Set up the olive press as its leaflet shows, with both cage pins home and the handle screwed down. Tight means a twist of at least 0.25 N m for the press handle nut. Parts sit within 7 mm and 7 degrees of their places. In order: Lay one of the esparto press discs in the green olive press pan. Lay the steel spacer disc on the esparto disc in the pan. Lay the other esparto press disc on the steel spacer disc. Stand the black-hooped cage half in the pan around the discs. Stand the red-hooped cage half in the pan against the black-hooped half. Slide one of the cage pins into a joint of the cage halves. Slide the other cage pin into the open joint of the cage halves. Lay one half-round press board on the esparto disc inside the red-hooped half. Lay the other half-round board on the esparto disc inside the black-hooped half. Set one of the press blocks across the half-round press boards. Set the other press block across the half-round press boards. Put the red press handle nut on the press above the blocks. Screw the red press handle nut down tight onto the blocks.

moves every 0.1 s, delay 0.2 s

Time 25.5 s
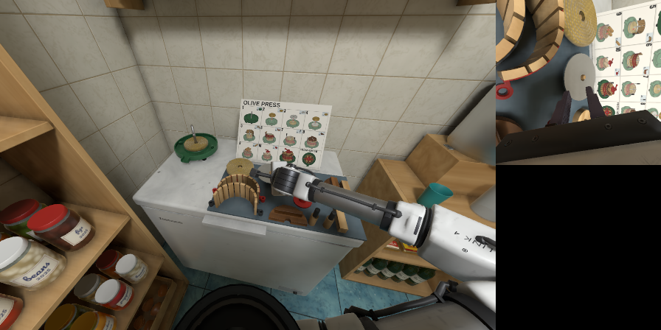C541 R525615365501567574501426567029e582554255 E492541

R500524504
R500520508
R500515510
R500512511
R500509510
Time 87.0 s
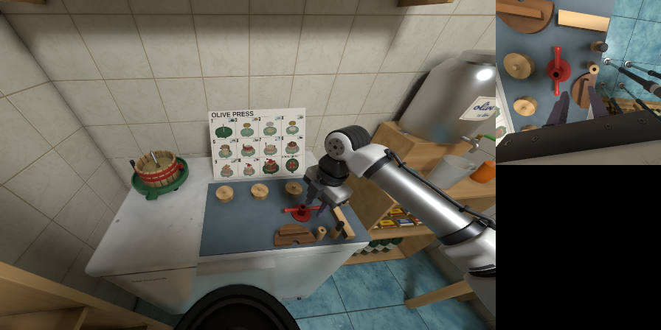C541 R551605319497600499537501407036e585564236 E492541

R525502492500512498500
hold
R500500500
hold
hold
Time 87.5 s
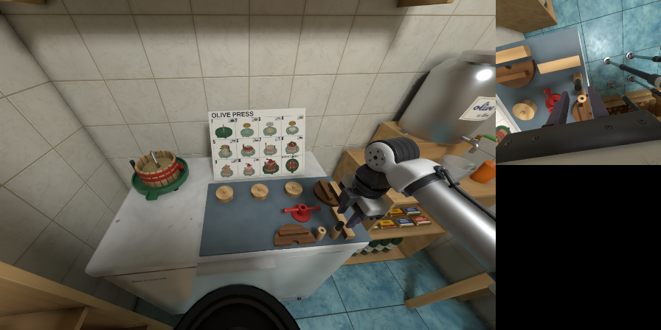C541 R569607313500600500508500400036e583565225 E492541

R500509500
R500519500
R500525500500499501500
R500525500
R500519500
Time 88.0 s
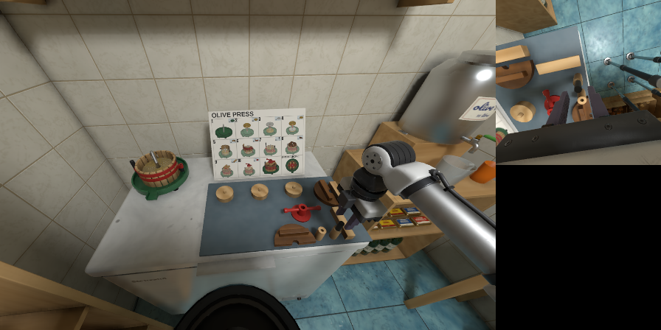C541 R569611313500600500509500400036e583567225 E492541

R500513500
hold
R500502500
hold
R500500500500500500464
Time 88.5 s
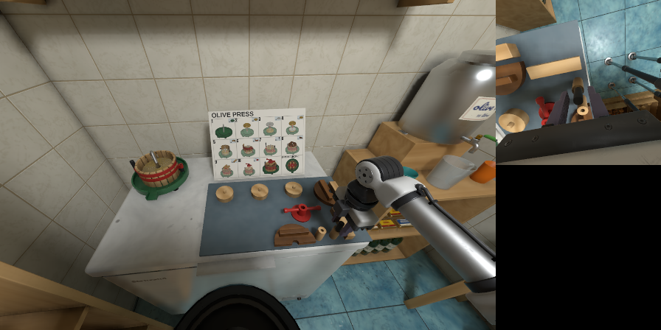C541 R569619313499600500510500400036e584572224 E492541

hold
hold
hold
hold
hold
hold
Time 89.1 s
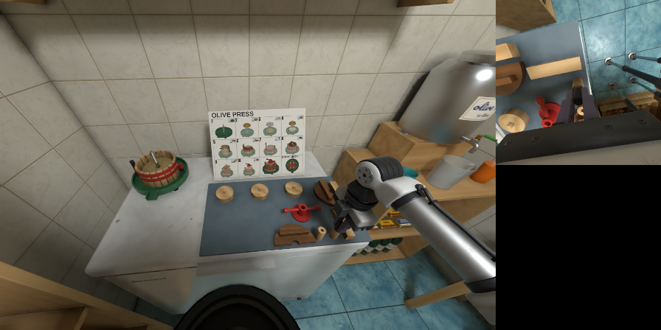C541 R569619313499600500510500400015e583572224 E492541

hold
R500488500e499490501
R500475500e498482502
R500468500
R498468502
R486470510e497470514
R471473520e496461524
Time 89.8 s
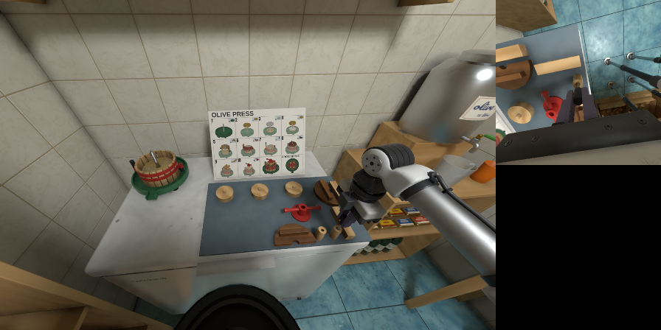C541 R569608313499600500510500400015e583565225 E492541

R458480528e497466537
R451489533500500500500e498479546
R448495535e499490553
R448498535e497496556
R448499535
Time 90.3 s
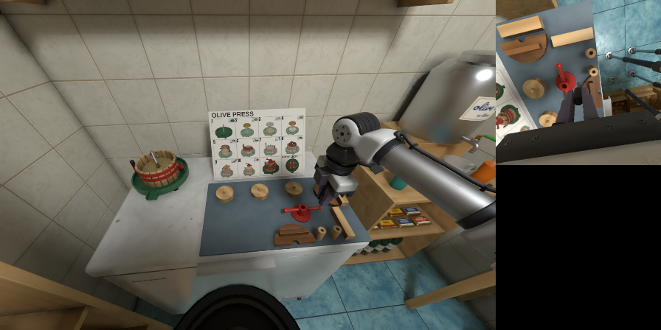C541 R548599327500600499510499400015e582551244 E492541

R448500535
R447499535
R448499535
R448500535e475490554
R448499535e471490552
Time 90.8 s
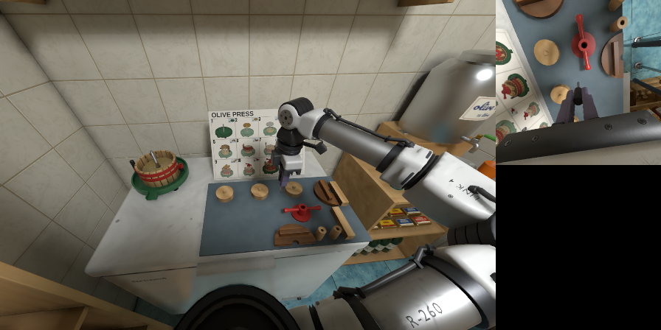C541 R522598345500600499510499400015e576548273 E492541

R447499535e469498553
R447499535e467504552
R448500536
R449500536
R448499535
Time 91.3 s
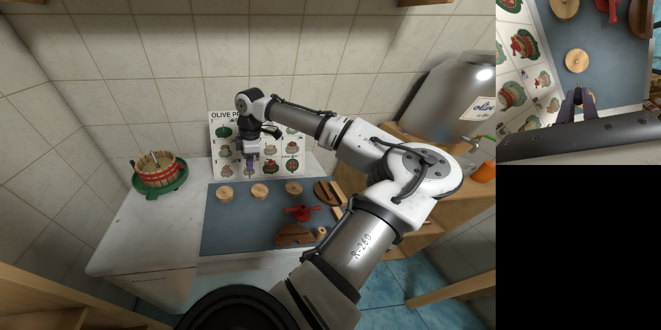C541 R497598361500600499510499400015e563546295 E492541

R448500535
R447500534e449500535
R446500533501500500500
R444499529
R443500525
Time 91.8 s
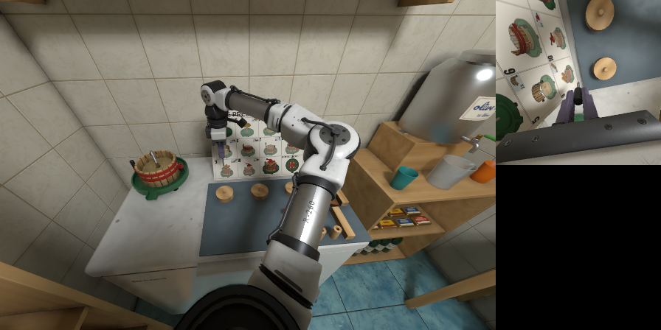C541 R471598379500600498510499400015e540548317 E492541

R441501517e444505519
R440501509e445503514
R443501499e453502509
R449501492e462502505
R460501489e473501502
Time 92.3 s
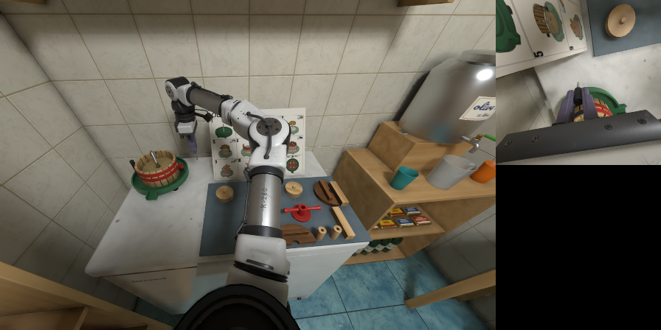C541 R438598387500600499510499400015e506550329 E492541

R472501491
R485501495
hold
hold
hold
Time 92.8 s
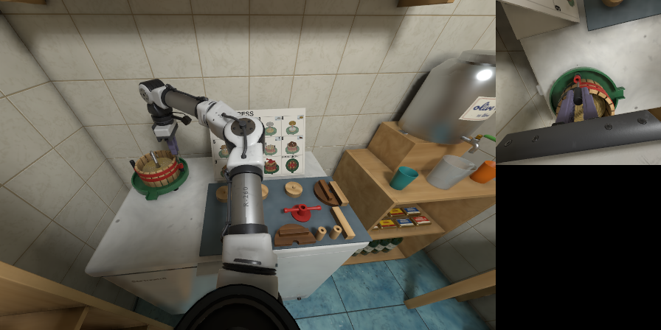C541 R425599384500600499509499400015e497551330 E492541

hold
R501500501
R501501502501501499500
R501504502
R500507501
R500510500
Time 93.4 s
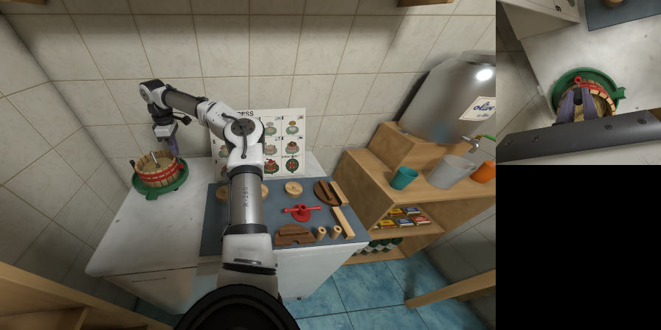C541 R425599384500600500509500400015e497551330 E492541

R500512500
R500516500
R500519500
R500520500
R500519500e503506501
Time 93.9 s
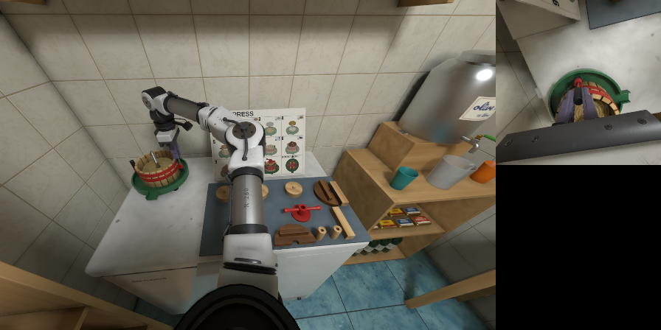C541 R425605384501600500509500400015e498554331 E492541

R501517500e503504501
R501514499
R500509499
hold
hold
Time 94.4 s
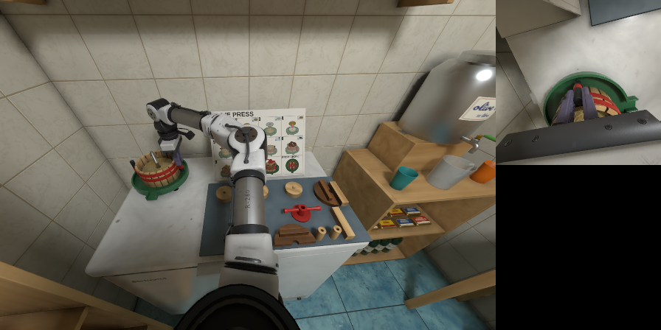C541 R425614384500600501509501400015e499557332 E492541

R500504500499500500517
hold
hold
hold
hold
R500499499
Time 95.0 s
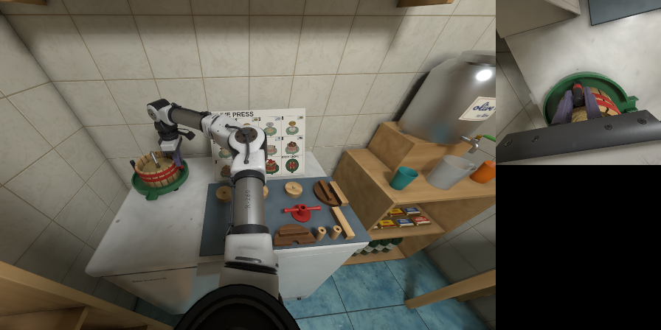C541 R425615384500600500509500400032e499558332 E492541

hold
hold
hold
R500486500
R502471499
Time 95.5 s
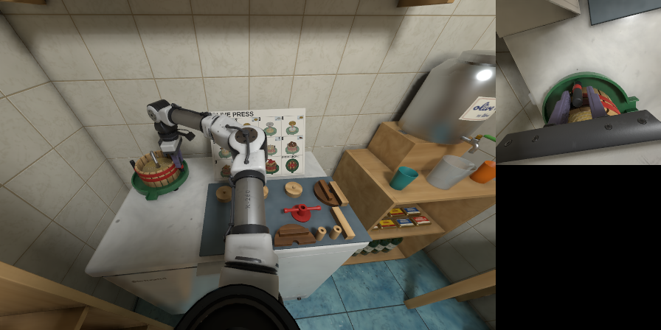C541 R425615384500600500509500400032e499558332 E492541

R510462493
R523464485500500500503e526477491
R537476476e545478487
R547490469
R551502465
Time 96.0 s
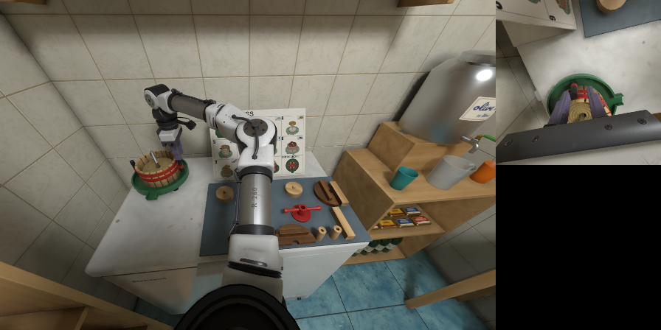C541 R434599379500600500509500400032e509549329 E492541

R552507465
R552510465e558497475
R552511465e555497471
R552512464e552499468
R552512465e551503465
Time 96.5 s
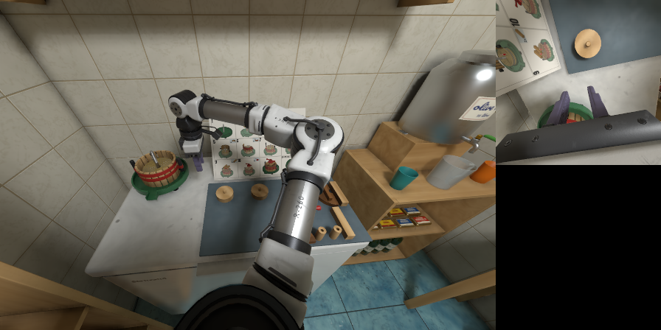C541 R459602361500600501509501400035e539546317 E492541

R552512465e549504461
R551511465
R551512464499501500500
R552512465
R552512465
